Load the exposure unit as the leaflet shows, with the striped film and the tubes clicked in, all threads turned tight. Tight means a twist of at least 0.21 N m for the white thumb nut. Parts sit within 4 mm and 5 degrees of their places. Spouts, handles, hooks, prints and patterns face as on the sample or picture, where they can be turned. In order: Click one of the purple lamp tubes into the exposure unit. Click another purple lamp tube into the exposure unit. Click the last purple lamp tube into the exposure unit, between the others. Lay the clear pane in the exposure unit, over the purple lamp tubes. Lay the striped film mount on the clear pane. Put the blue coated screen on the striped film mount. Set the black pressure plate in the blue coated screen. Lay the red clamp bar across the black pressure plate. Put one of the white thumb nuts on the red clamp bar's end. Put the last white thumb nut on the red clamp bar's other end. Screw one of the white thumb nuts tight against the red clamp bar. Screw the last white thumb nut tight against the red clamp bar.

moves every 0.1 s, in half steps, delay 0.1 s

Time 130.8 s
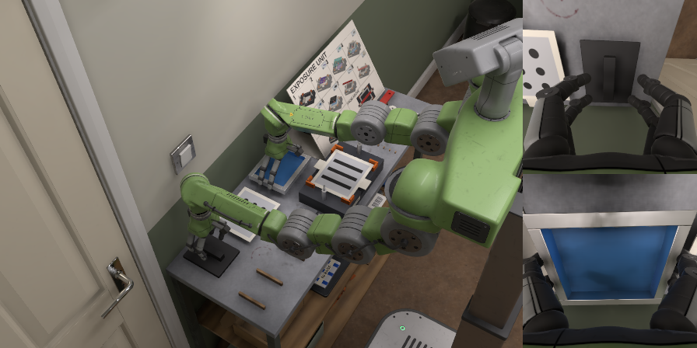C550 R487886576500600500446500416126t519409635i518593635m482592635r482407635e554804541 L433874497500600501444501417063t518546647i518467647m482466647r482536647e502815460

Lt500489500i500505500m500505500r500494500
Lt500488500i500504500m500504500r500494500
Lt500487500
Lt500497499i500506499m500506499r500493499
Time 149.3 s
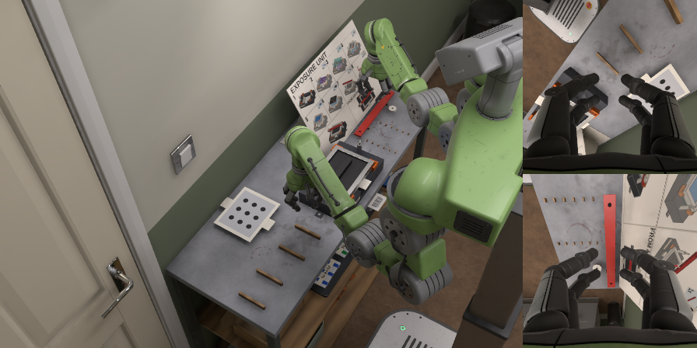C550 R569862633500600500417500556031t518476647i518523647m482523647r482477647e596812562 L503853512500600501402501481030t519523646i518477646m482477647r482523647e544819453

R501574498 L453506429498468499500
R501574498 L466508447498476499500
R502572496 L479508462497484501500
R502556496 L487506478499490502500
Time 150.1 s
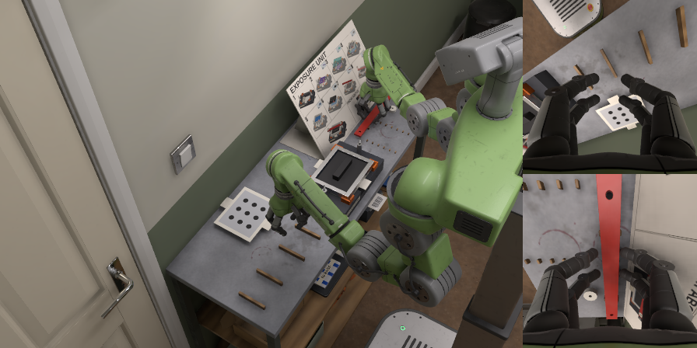C550 R569888633500600500418500557031t518476647i518523647m482523647r482477647e597821561 L492855496501600501410501457031t519523646i518477646m482477647r482523647e543821445

hold
Rm500501500
hold
L502498496
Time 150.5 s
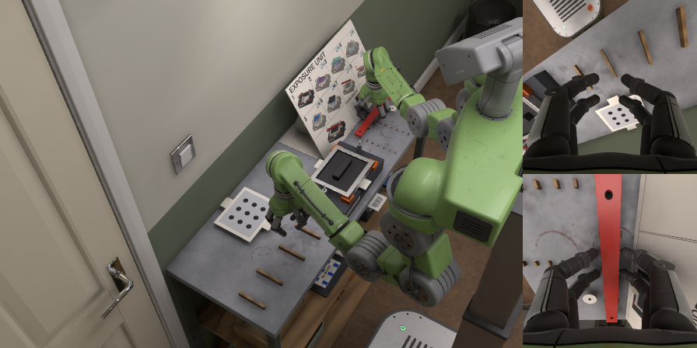C550 R569888633500600500417500556031t518476647i518523647m482523647r482477647e597821560 L492856496500600501410501457031t519523646i518477646m482477647r482523647e543821445

hold
Rt500503500i500497500m500497500r500503500
Rt500505500i500495500m500495500r500505500
Rt500505500i500495500m500495500r500505500
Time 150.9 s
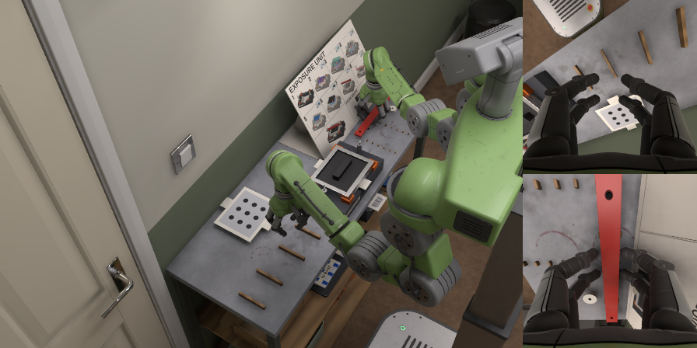C550 R569888633500600500417500556029t518478647i518522647m482522647r482478647e597821560 L492856496500600501410501457031t519523646i518477646m482477647r482523647e543821445

Rt500505500i500495500m500495500r500505500
Rt500502499i500498499m500498499r500502499
Rt500511496i500483494m500484494r500517494
Rt500521490i500469485m500469485r500530485
Rt500528486i500461478m500461478r500539478
Rr500538478
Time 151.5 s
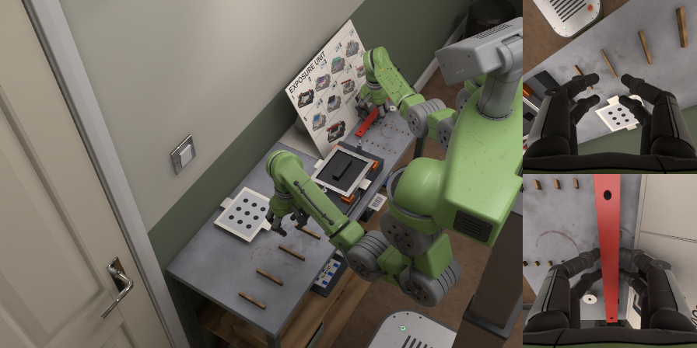C550 R569888633500600500417500556019t518482646i518518646m482518646r482483646e597821560 L492856496500600500410501457031t519523646i518477646m482477647r482523647e543821445

R499488497
R498478495
R494464490
R486452479
R469438464
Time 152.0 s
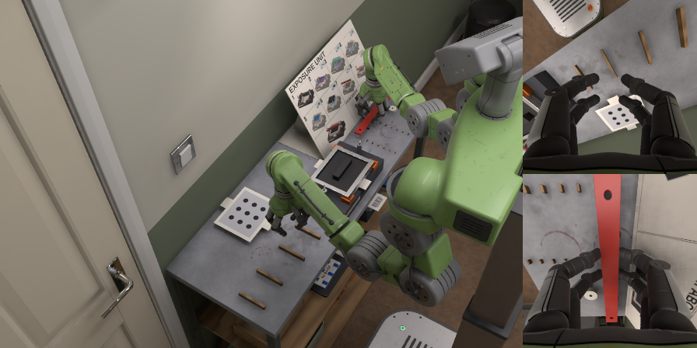C550 R568883632500600500417500556019t518483646i518518646m482518646r482483646e596821559 L492856496500600500410501457031t519523646i518477646m482477647r482523647e543821445

R457434447
R447436433
R442444424
R441450417
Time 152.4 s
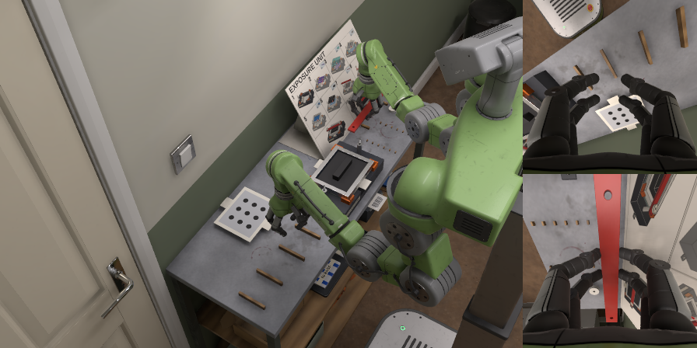C550 R559871620500600501417499556019t518483646i518518646m482518646r482483646e594821551 L492856496500600500410501457031t519523646i518477646m482477647r482523647e543821445

R444456411
R448462409
R451468406
R454470401
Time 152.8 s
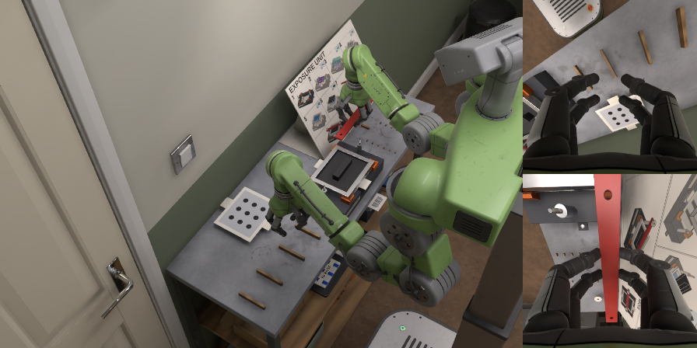C550 R547862602500600501417499556019t518483646i518518646m482518646r482483646e592821541 L492856496501600500410501457031t519523646i518477646m482477647r482523647e543821445

R457474398
R461478395
R465482395
R471486393
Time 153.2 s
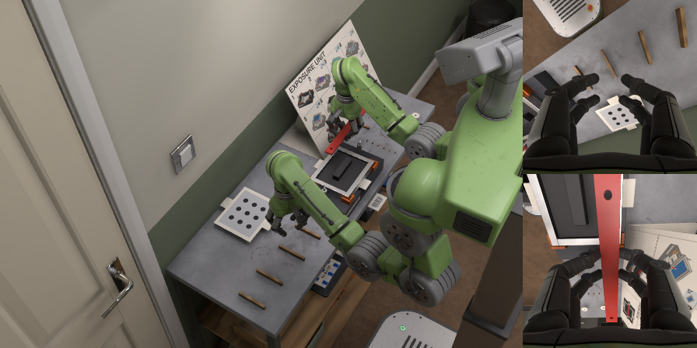C550 R538857581500600501417499556019t518483646i518518646m482518646r482483646e592820531 L492856496501600500410501457031t519523646i518477646m482477647r482523647e543821445

R476492396
R484500407
R490504423
R492508445
